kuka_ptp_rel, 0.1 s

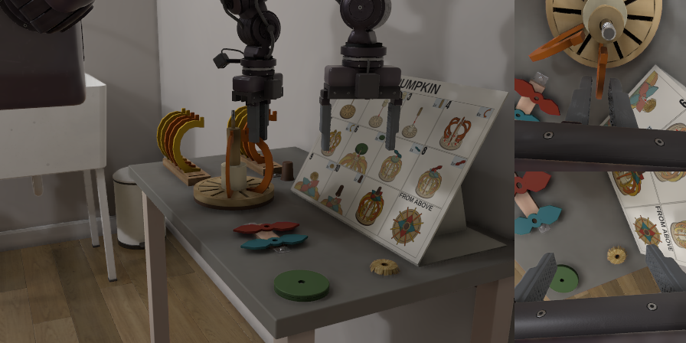R joints 127 46 -136 94 -71 24 -116, 515 -318 942, -1 0 -100, 93 -38 -1, 95. L joints 112 0 -115 86 -66 23 115, 468 -46 904, 0 0 -100, 88 48 0, 17. Torso joints 678. Base. Camera -16 -1044 1146, 42 87 -28, 90 -44 0

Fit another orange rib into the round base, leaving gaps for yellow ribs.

L: PTP_REL {A1 2.90, A2 0.28, A3 0.53, A4 0.42, A5 -0.75, A6 2.67, A7 -0.52}
